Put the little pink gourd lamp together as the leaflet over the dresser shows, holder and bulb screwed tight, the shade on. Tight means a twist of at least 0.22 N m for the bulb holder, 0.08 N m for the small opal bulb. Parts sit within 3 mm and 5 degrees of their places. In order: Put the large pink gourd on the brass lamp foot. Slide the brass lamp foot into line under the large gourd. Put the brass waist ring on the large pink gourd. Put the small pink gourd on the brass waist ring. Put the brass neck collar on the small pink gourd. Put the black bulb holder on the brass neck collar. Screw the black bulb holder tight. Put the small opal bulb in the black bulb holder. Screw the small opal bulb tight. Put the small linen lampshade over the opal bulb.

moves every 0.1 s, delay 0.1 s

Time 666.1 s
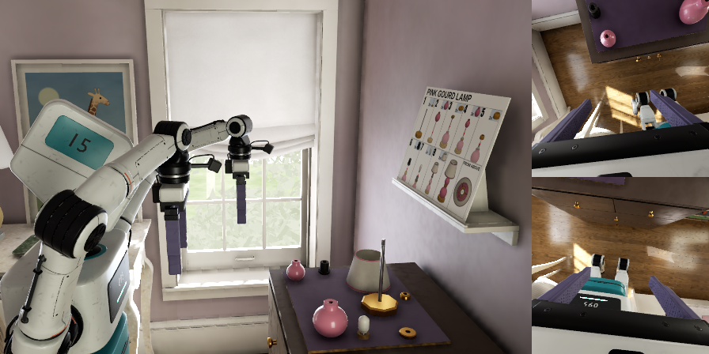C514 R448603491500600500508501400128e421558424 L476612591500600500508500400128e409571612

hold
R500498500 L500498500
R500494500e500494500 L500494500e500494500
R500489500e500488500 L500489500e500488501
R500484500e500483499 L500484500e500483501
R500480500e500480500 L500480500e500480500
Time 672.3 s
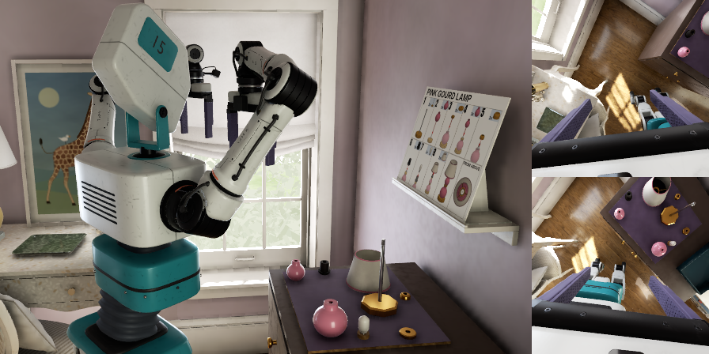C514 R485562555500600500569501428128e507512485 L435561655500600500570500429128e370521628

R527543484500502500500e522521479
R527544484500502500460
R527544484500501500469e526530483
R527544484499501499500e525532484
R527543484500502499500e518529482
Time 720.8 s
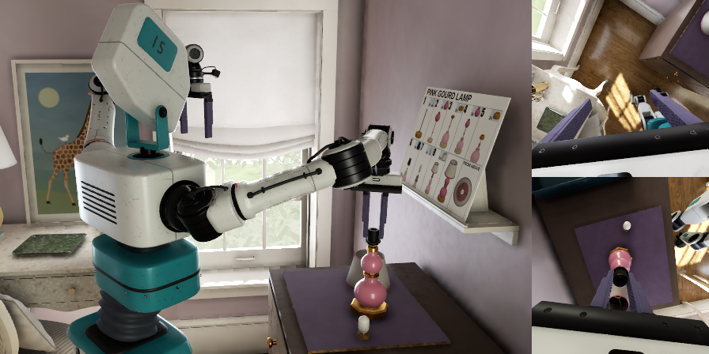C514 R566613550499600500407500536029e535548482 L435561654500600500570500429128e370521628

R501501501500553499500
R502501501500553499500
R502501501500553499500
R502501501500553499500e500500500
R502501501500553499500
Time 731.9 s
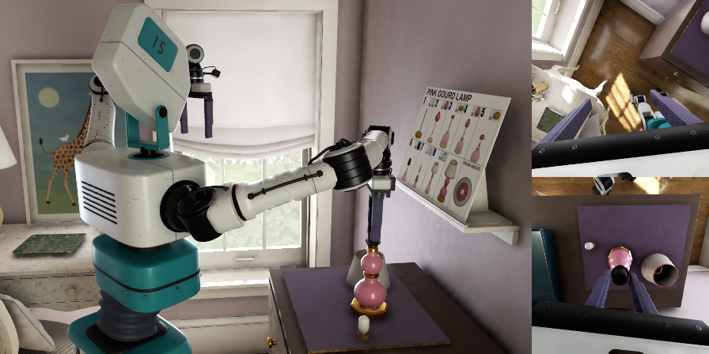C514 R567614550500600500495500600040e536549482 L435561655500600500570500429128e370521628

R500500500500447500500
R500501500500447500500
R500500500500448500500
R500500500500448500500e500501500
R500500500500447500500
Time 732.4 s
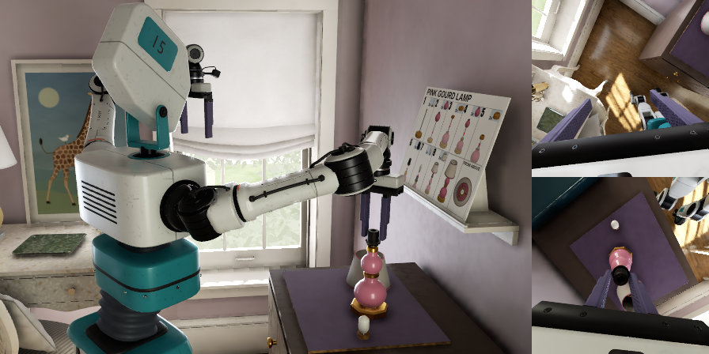C514 R567614550500600500414500550040e536552482 L435561655500600500570500429128e370521628

R500499501500447500500
R500500500500448500500
R500501499500448500500
R500501500500447500500e501502500
R500500500500447500500
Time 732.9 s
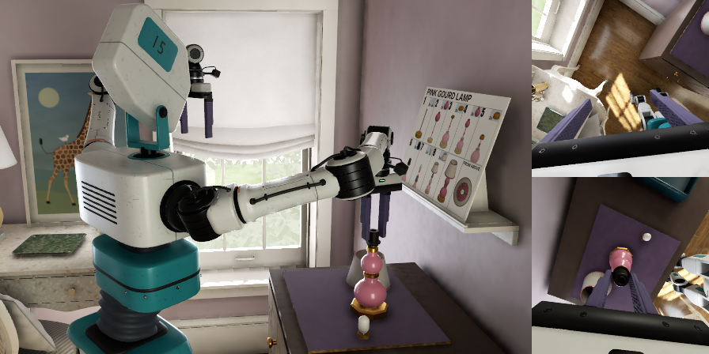C514 R567614550500600500411500455040e537554481 L435561655500600500570500428128e370521628

R500499500500447500500
R500500500500448500500
R500500500499448500500
R500500500499447500500e500500502
R500500501500447500500
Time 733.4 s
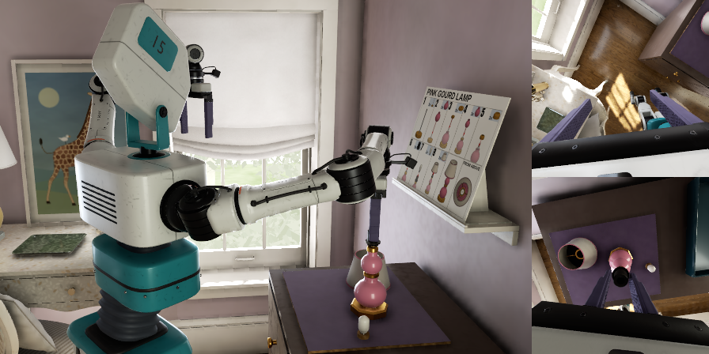C514 R567614550500600500490500401040e538556481 L435561654500600500570500429128e370521628

R500500500500448500500
R500500500500448500500
R500500500500451500500
R500500500499469500500
hold
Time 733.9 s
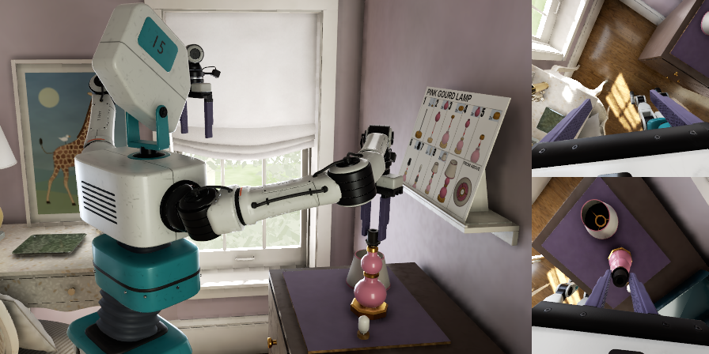C514 R567614550500600500574500433040e538557481 L435561655500600500570500429128e370521628

R500500500500499500500
R500500500500500500461
hold
hold
hold
hold
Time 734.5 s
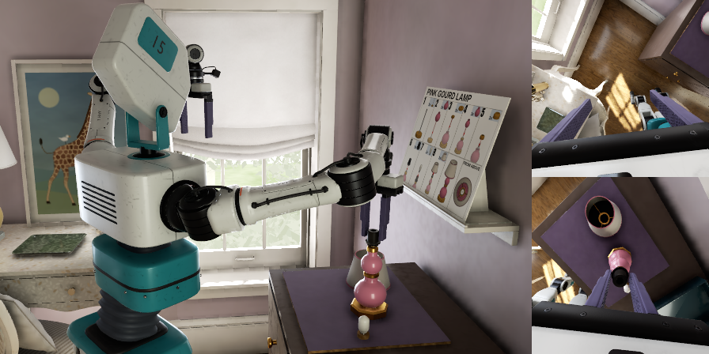C514 R567614550500600500577500436040e538557482 L435561655500600500570500429128e370521628

hold
R500500500500504500500
R500500500500522500500e499496500
R500500500500542500500
R500500500500551500500
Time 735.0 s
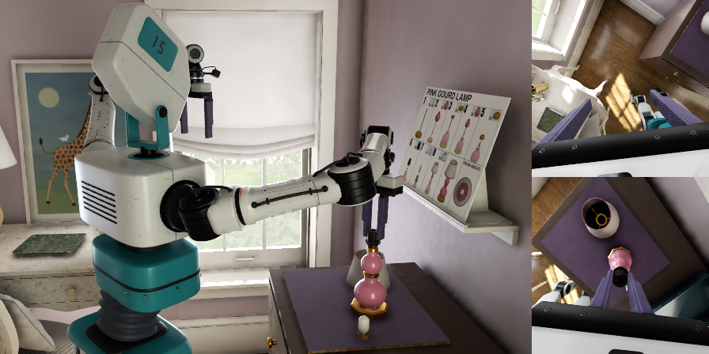C514 R567614550500600500567500426030e538557482 L435561655500600500570500429128e370521628

R500500500501552500500
R500500500501553500500e499495499
R500500501500553500500
R499500501500552500500
R500500501500552499500
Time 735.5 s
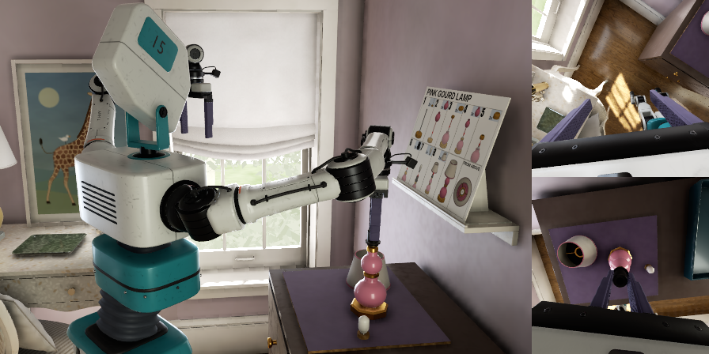C514 R567614550500600500475499403030e537555482 L435561654500600500570500428128e370521628

R500500501501553499500
R500500501501553499500e499496499
R500500502500553499500
R500500502500553499500
R501501502500552499500e498495499
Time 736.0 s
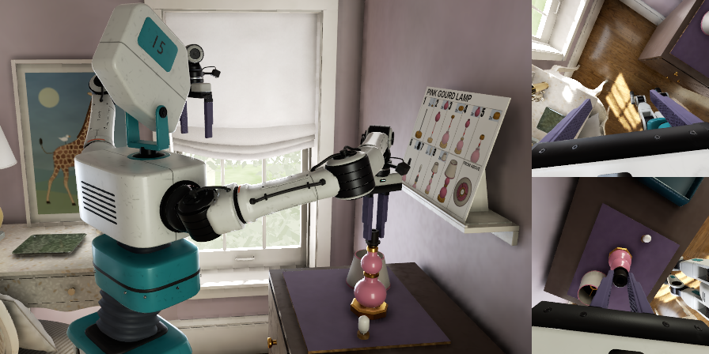C514 R566614550500600500405499468030e537553482 L435561654500600500570500429128e370521628

R501501501501552499500
R501501501501553499500
R501501501500553499500
R502501502500553499500e498494501
R502501501500553499500
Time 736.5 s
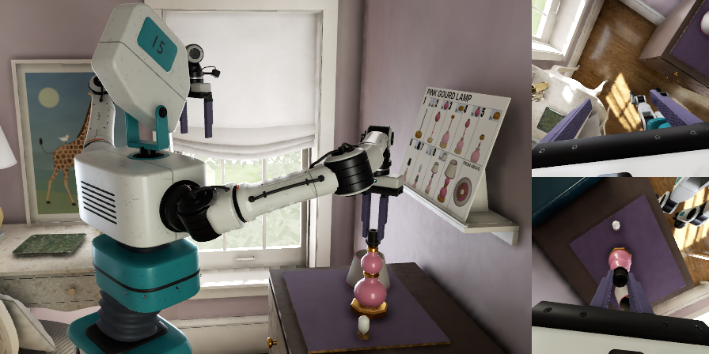C514 R566614550499600500422500562030e536552482 L435561654500600500570500429128e370521628

R502501501500553499500
R502501501500553499500
R502501501500553499500e498494501
R502501500500552499500
R502501500500552499500
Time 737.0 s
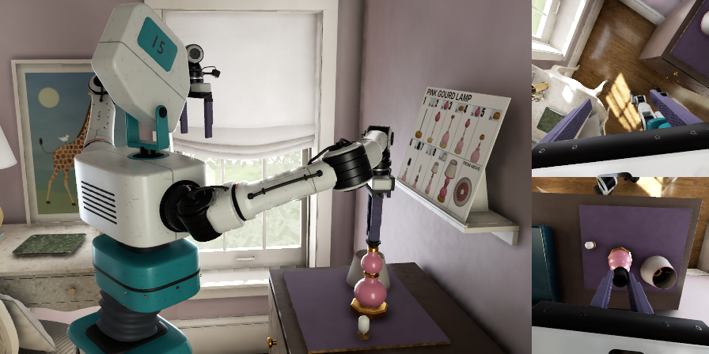C514 R566614550500600500510500599030e535549482 L435561654500600500570500429128e370521628

R502500500500553500500
R502500500500553500500e497492502
R502500500500553500500
R502500500500553500500
R502500499500549500500
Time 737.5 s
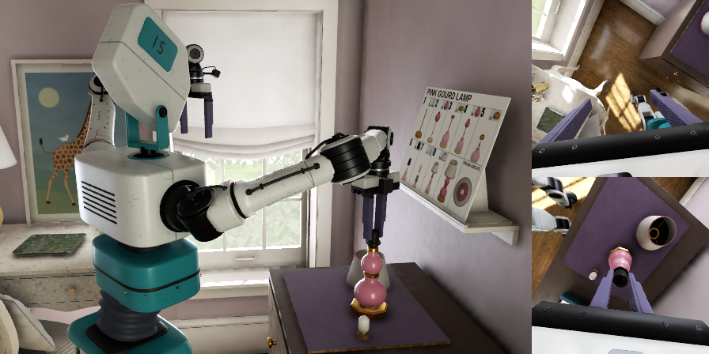C514 R566614550500600500589500546030e534546482 L435561655500600500570500429128e370521628

R501500499500531500500
hold
hold
hold
R501500499500500500510
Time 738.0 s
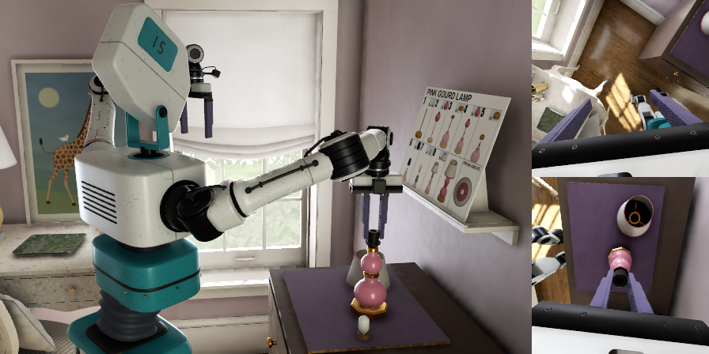C514 R566614550500600500600500500030e534544483 L435561655500600500570500429128e370521628

hold
hold
hold
R500500500500488500500
R500500500500467500500
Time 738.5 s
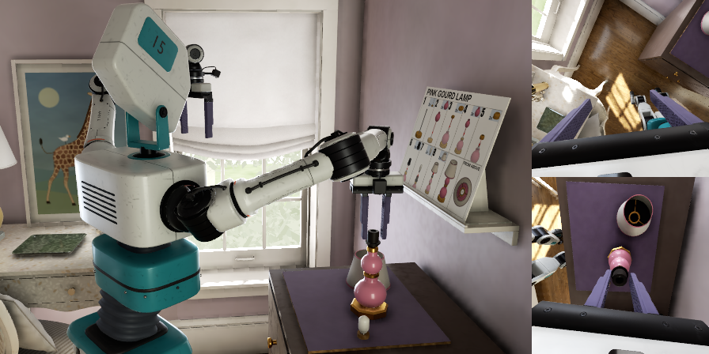C514 R567614550500600500600500502040e534544482 L435561654500600500570500428128e370521628

R500501500500452501500
R500500500500448500500e502504501
R500500500500448500500
R500500500500447500500
R500501500500447500500
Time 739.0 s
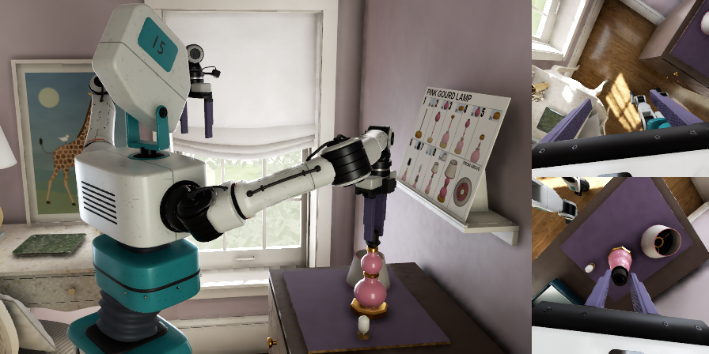C514 R567614550500600500560500580040e535547482 L435561655500600500570500429128e370521628

R500500500500448500500
R500500500500448500500e501502500
R500500500500447500500
R500500500500447500500
R500500500500447500500
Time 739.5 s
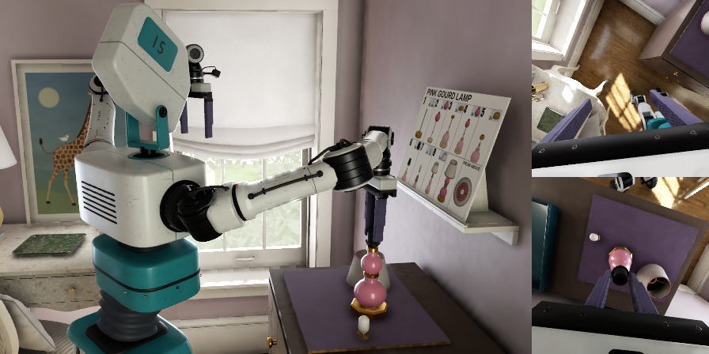C514 R567614550500600500466500594040e536550482 L435561655500600500570500429128e370521628

R500500500500448500500
R500500500500448500500e500501499
R500500500500447500500
R500499501500447500500
R500501500500448501500
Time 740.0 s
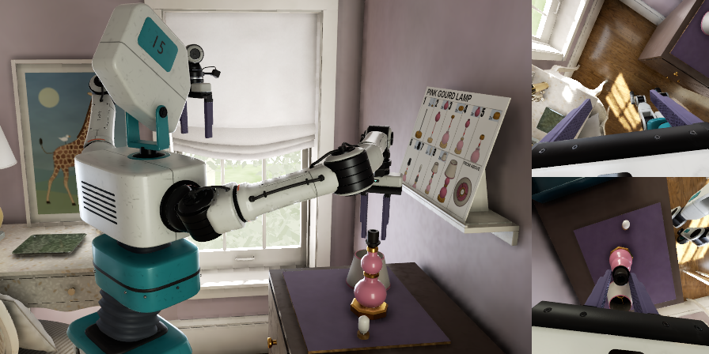C514 R567614550500600500402500522040e536552482 L435561655500600500570500429128e370521628

R500500500500448501500
R500500500500447500500e501503500
R500500500500447500500
R500500500500448500500
R500500499500448500500e500501499
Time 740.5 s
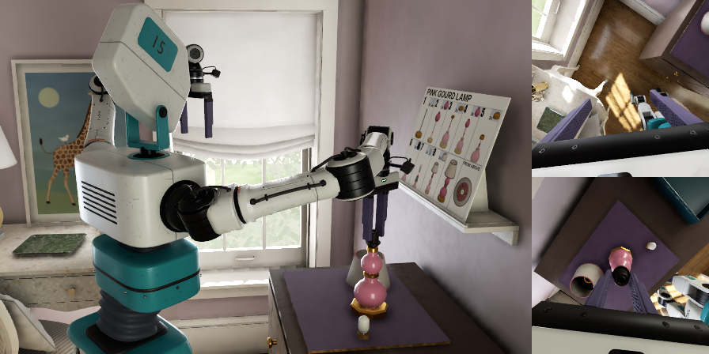C514 R567614550500600500428500430040e537554482 L435561655500600500570500429128e370521628

R500500500500447500500
R500500500500447500500
R500500500500448500500
R500500500500448500500
R500500500500447500500e500499500
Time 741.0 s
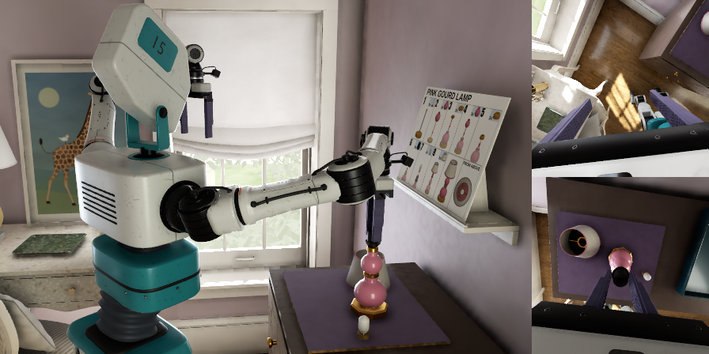C514 R567614550500600501519500402040e538556481 L435561655500600500570500428128e370521628

R500500500499447500500
R500500501500459500500
R500501500500481500500
hold
hold
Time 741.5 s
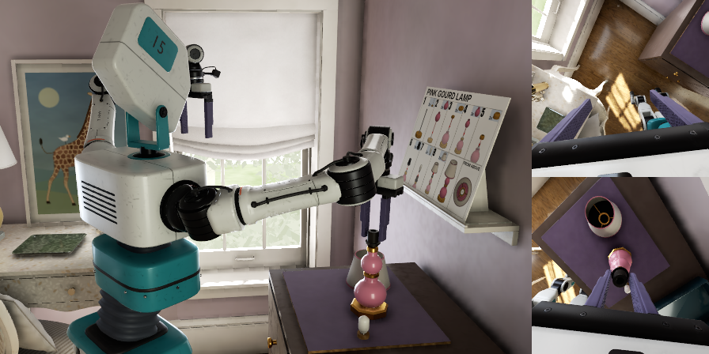C514 R567614550500600500576500436040e538557481 L435561655500600500570500429128e370521628

R500500500500500500460
hold
hold
hold
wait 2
R500500500500512500500
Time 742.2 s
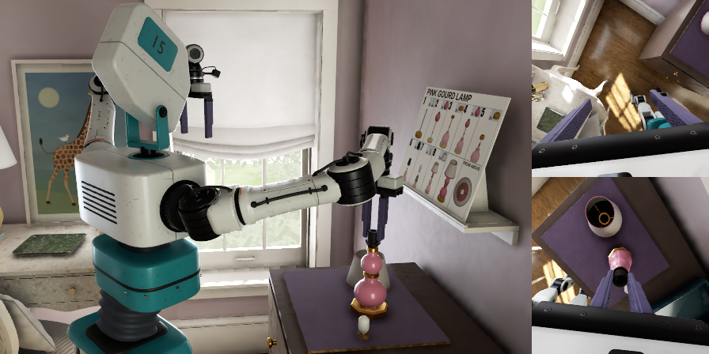C514 R567614550500600500576500436030e538557481 L435561655500600500570500429128e370521628

R500500500500533500500
R500500500500548500500
R500500500500552500500
R500500500500552500500e499495501
R500500500500552500500
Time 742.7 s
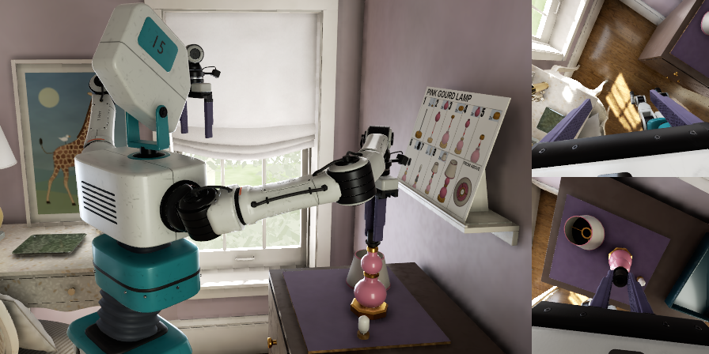C514 R567614550500600500524500403030e538556481 L435561654500600500570500429128e370521628

R500500501500553500500
R500500501500553500500
R500500501500553500500e498494500
R500500501500553500500
R500500501500552500500
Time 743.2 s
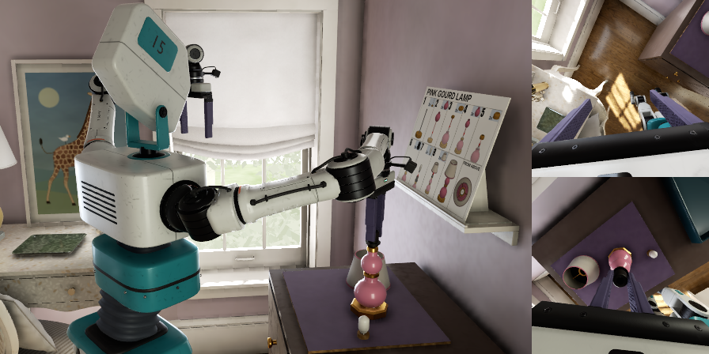C514 R567614550500600500439500420030e537554481 L435561654500600500570500428128e370521628

R500500502500552500500
R500500502500553500500
R501500501500553499500
R501500501501553499500e498494499
R501500501501553499500
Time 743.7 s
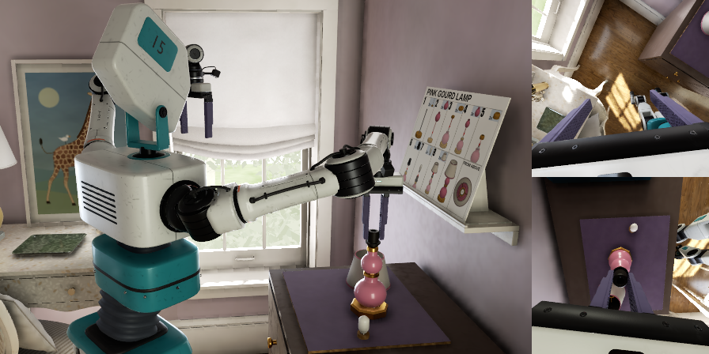C514 R566614550500600499402500517030e537553482 L435561654500600500570500429128e370521628

R501500502500552499500
R502500502500552499500
R502500501500553499500
R502500501500553499500e498494500
R502500501500553499500
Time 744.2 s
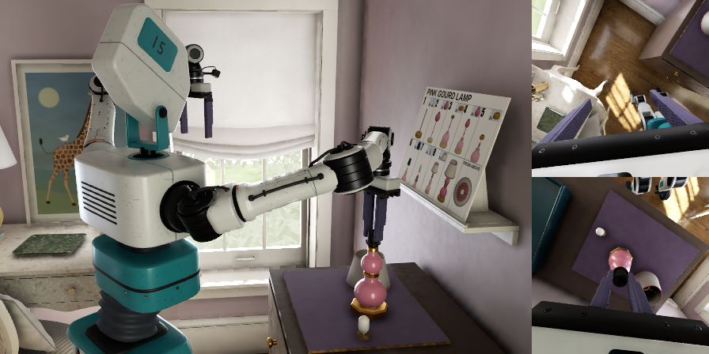C514 R566614550499600500461500592030e536551482 L435561654500600500570500429128e370521628

R502500500500553499500
R502500500500553499500
R502500500500553499500e497492501
R502500500500553499500
R502500500500552499500
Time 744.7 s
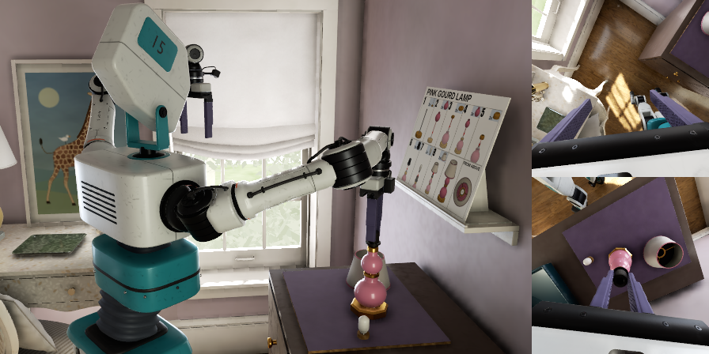C514 R566614550499600500556500583030e535548482 L435561655500600500570500429128e370521628

R502500500499552500500
R502500500500553500500
R501500499500541500500
R501500499500520500500
hold
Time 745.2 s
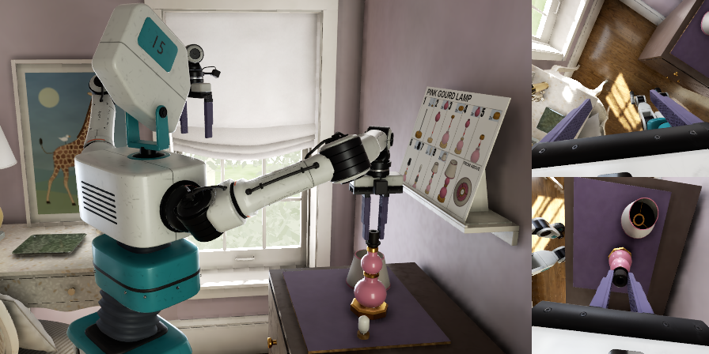C514 R566615550500600500600500510030e534545482 L435561655500600500570500429128e370521628

hold
R501500499500500500510
hold
hold
hold
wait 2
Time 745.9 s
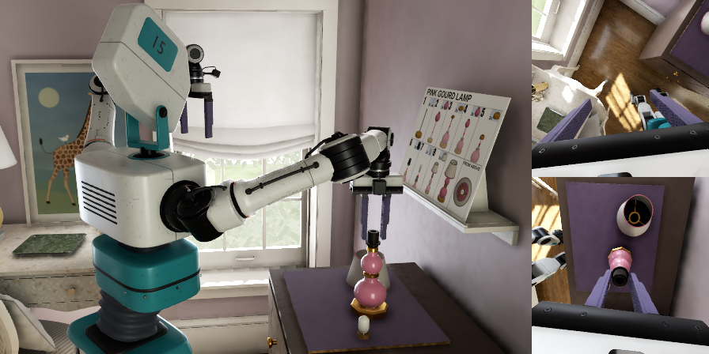C514 R567615550500600500600500500040e534545482 L435561655500600500570500428128e370521628

R500500501500496500500
R500500500500477500500e500499502
R500500500500458500500
R500500500500449500500
R500500500500447500500
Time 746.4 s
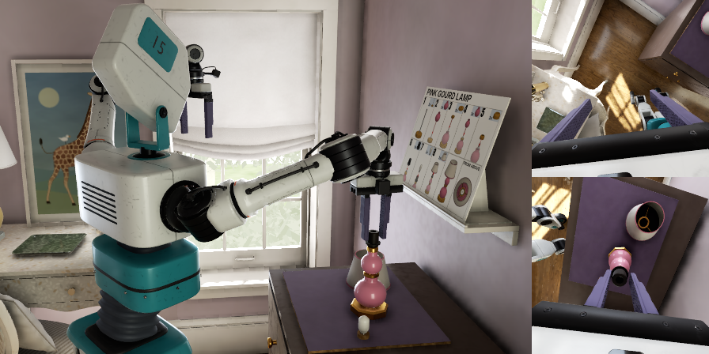C514 R567614550500600500595500532040e534546482 L435561655500600500570500429128e370521628

R500500500500447500500
R500500500500448500500
R500500500500448500500e501502499
R500500500500447500500
R500500500500447500500
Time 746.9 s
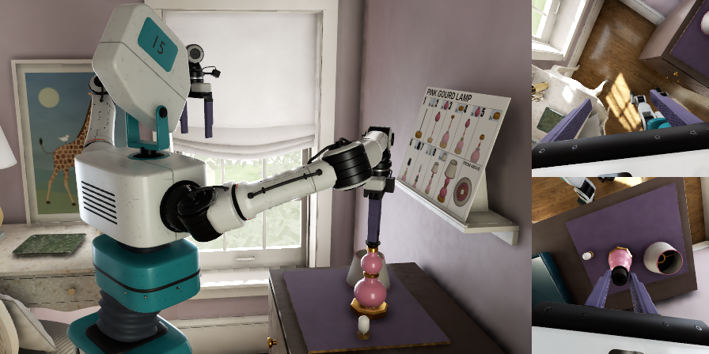C514 R567614550500600500525500597040e535549482 L435561654500600500570500428128e370521628

R500501500500448500500
R500500500500448500500
R500500500500447500500
R500500500500447500500e500502499
R500500500500447500500
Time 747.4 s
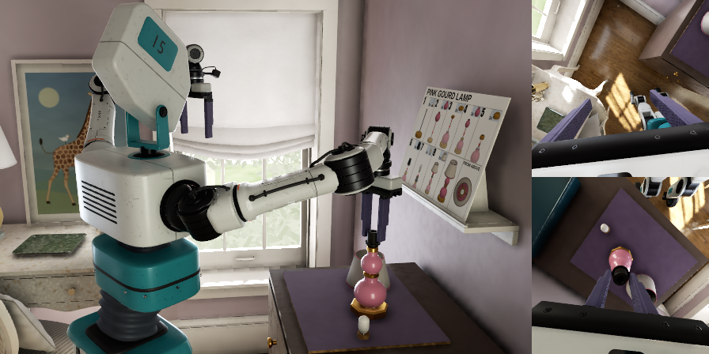C514 R567615550500600500432500573040e536552482 L435561655500600500570500429128e370520628

R500499500500447500500
R500500500500448500500
R500501500500448500500e501502500
R500501500500448501500
R500500500500447501500
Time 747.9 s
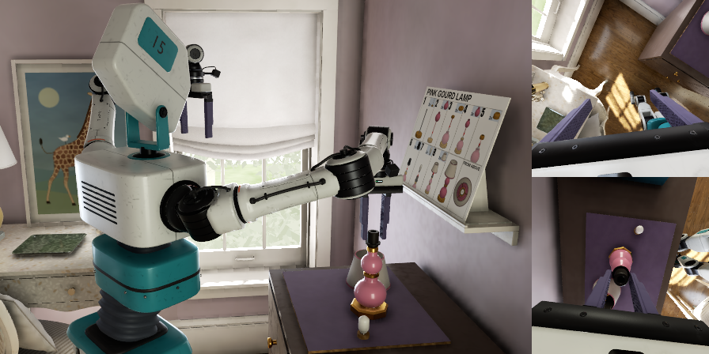C514 R567615550500600500402500482040e537553482 L435561654500600500570500428128e370521628

R500500500500447500500
R500500500500448500500
R500500500500448500500e500500500
R500500500500447500500
R500500500500447500500
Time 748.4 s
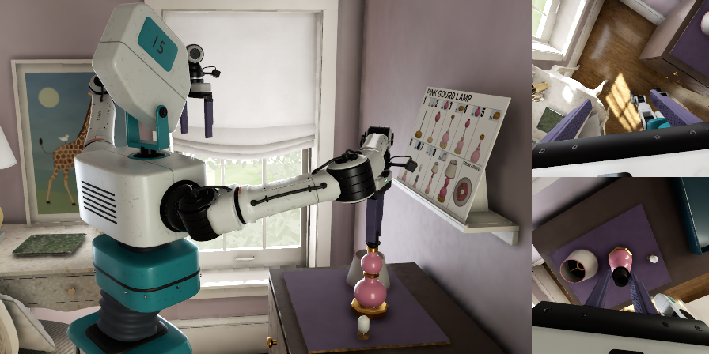C514 R567615550500600500461500408040e537555481 L435561655500600500570500429128e370521628

R500500500500447500500
R500500500500448500500
R500500500500448500500e500500501
R500500500499451500500
R500500500500469500500
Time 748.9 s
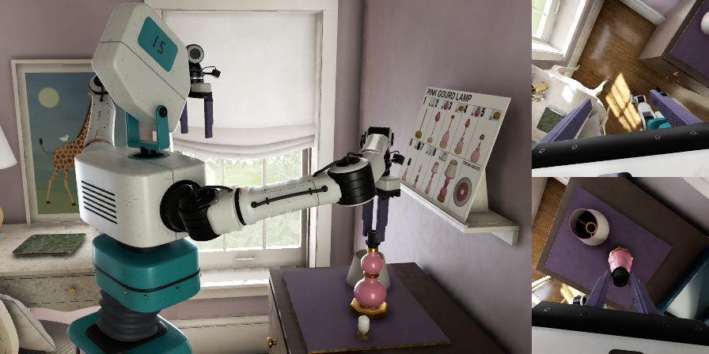C514 R567615550500600500556500417040e538557481 L435561655500600500570500429128e370521628

R500500500500489500500
hold
R500500500500500500460
hold
hold
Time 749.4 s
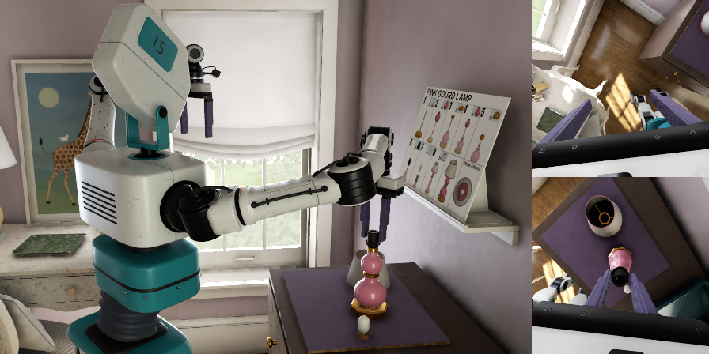C514 R567615550500600500577500436040e538557482 L435561655500600500570500429128e370521628

hold
R500500500500504500500
R500500500500523500500
R500500500500543500500
R500500500500551500500
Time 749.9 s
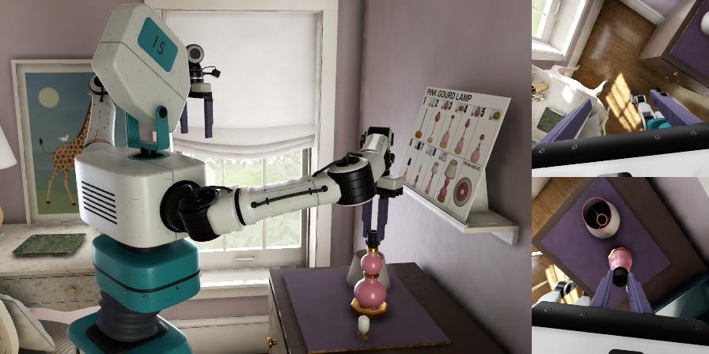C514 R567615550500600500567500426030e538557481 L435561655500600500570500429128e370521628

R500500500500553500500e499495500
R500500500500553500500
R500500500500553500500
R500500501500553500500
R500500501500553500500
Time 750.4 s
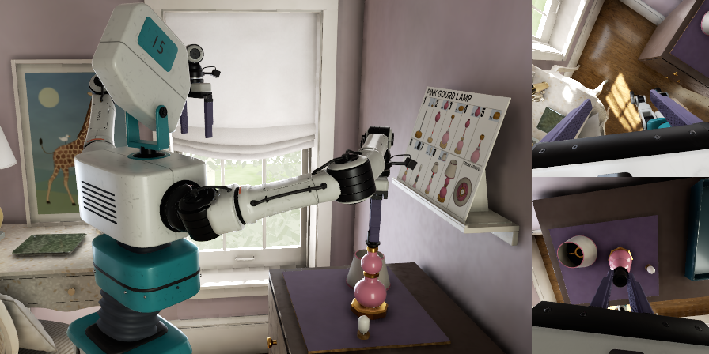C514 R567615550500600500474500403030e537555481 L435561654500600500570500429128e370521628

R500500501500553500500e498494500
R500501501500554500500
R500502501500554500500
R500503502500553500500
R501503502500553500500
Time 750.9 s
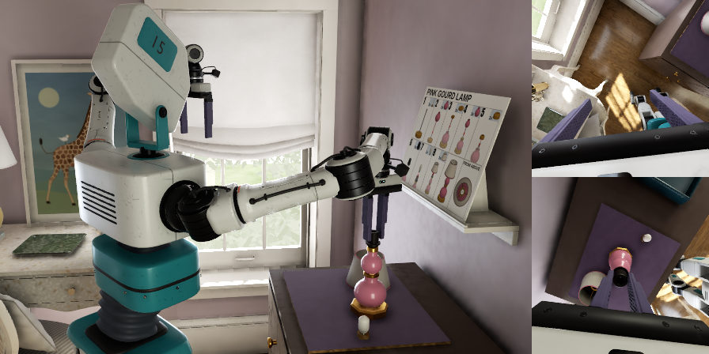C514 R566615550500600500405500470030e537554481 L435561654500600500570500429128e370521628

R501504502500553500500e498495500
R501505501500553500500
R501506501500553500500
R502506501500554500500
R502506501500554500500
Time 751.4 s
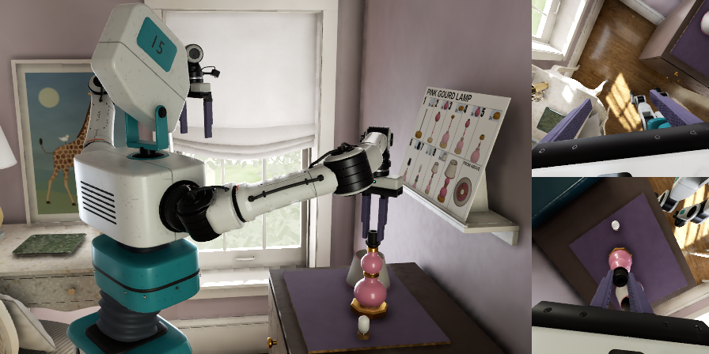C514 R566615550500600500417500556030e536552482 L435561654500600500570500429128e370521628

R502506501500554500500e498495500
R503506500500550500500
R502505499500532500500
hold
hold
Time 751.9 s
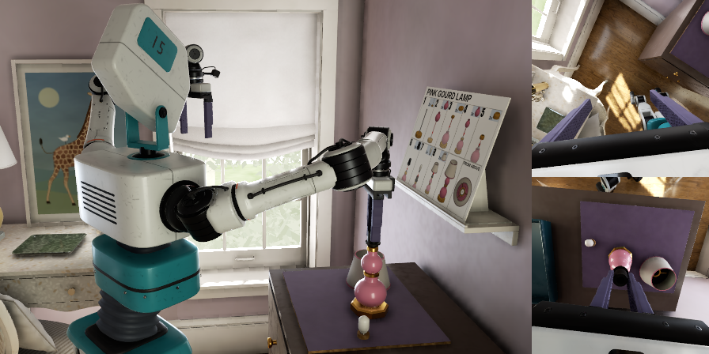C514 R567615551500600500498500600029e536549482 L435561655500600500570500429128e370521628

hold
R500503498499502501521
R500501498
R500500498
hold
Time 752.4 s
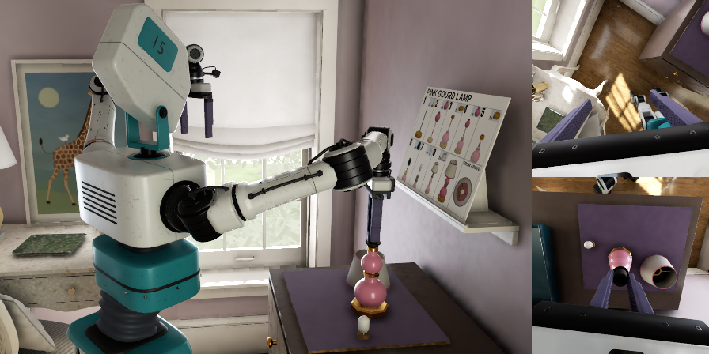C514 R567615551500600500501500600031e536549482 L435561655500600500570500429128e370521628

R500500500500500500500
hold
R501500500
hold
R500500500
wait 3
R500491500
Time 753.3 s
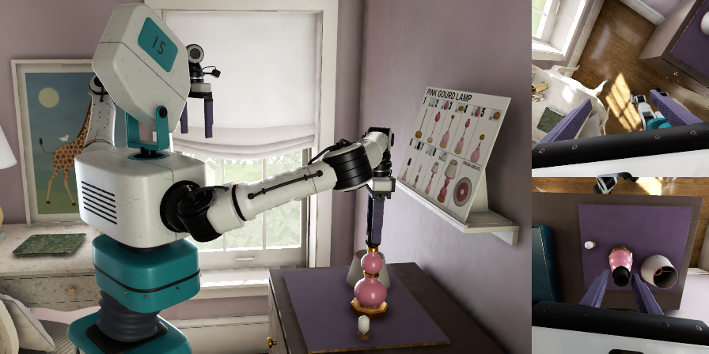C514 R567615550500600500501500600050e536549482 L435561655500600500570500429128e370521628

R500481499
R498477496500498500500
R497480491500496500496
R494485479500494500500
R490491469500491500500
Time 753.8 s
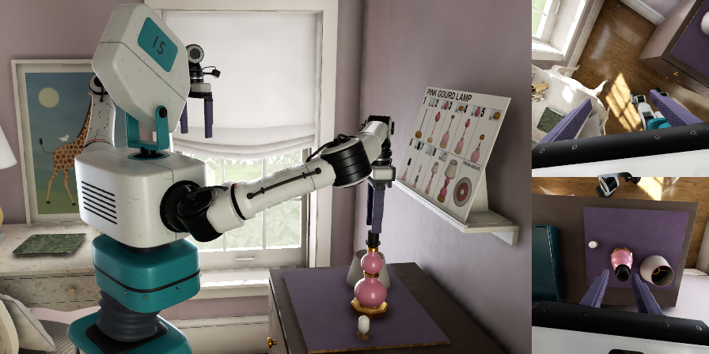C514 R566606548500600500498500600050e534547481 L435561655500600500570500429128e370521628

R488502463500488500500
R488515462499486500500
R490527466499484501500
R492535472499483501500e496520471
R493540478500483501500e495519475
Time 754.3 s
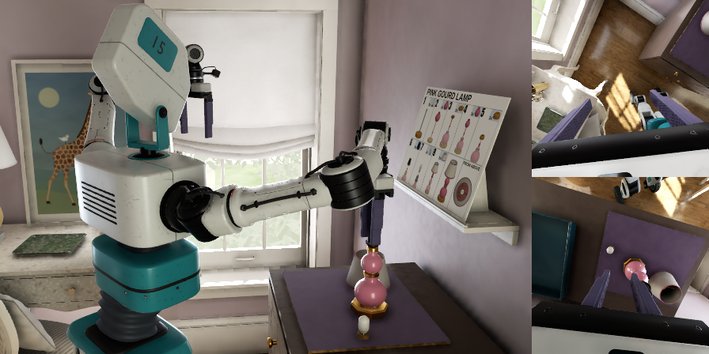C514 R560610530501600500475500597046e532554461 L435561654500600500570500429128e370521628

R494543482500483500500
R495546486500484500500
R496546489500485500500
R498542492500487500500
R499535494500490500500
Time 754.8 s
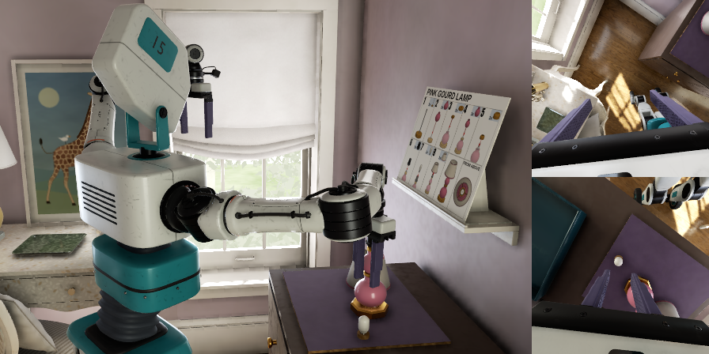C514 R557632521500600500449500586046e530565450 L435561655500600500570500429128e370521628

R499527496500493500500
R499519498500496500500
R500510499
hold
R500500500500500500500
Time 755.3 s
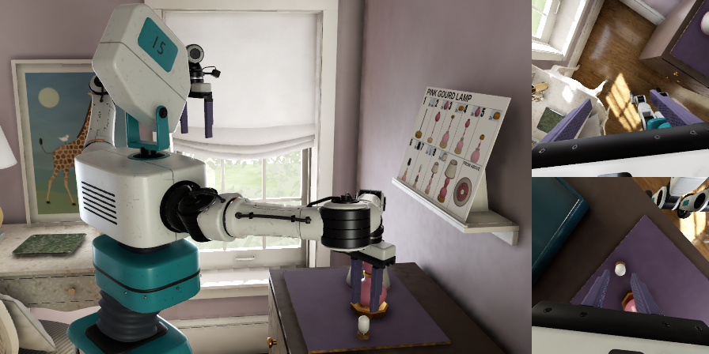C514 R556647519500600500436500577046e530568449 L435561655500600500570500429128e370521628

hold
R500501500
R499508500
R499517499
R500523500
R500526500
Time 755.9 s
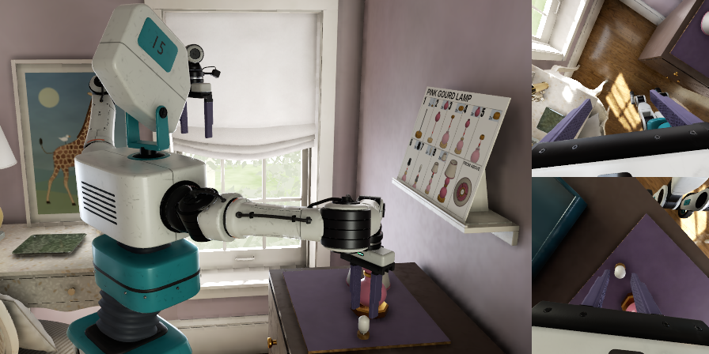C514 R556652519500600500436500577046e530569450 L435561655500600500570500429128e370521628

R500522500
R500515500
R500507500
hold
R500500500
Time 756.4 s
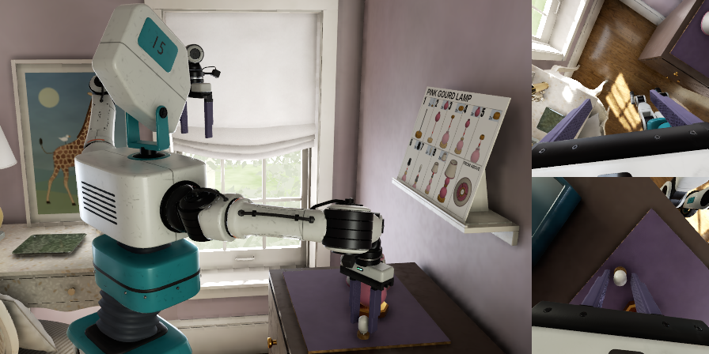C514 R556661519500600500436500577046e531571452 L435561655500600500570500429128e370521628

hold
R500500500500500500476
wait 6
R500500500500500500494
hold
hold
R500490500
